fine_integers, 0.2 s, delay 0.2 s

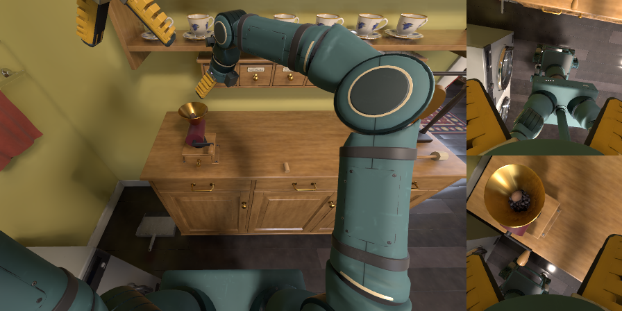R 643 51 366, 32 27 -91, 65 -76 0, 87. L 434 168 558, 0 0 -100, 0 -100 0, 87. Camera 89 -1 657, 67 -1 -75, -1 -100 0
64318,5053,36616,-27503,-10086,-6031,8687,43372,16758,55826,-31415,6,2,8696

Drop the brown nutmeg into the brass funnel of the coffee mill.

done
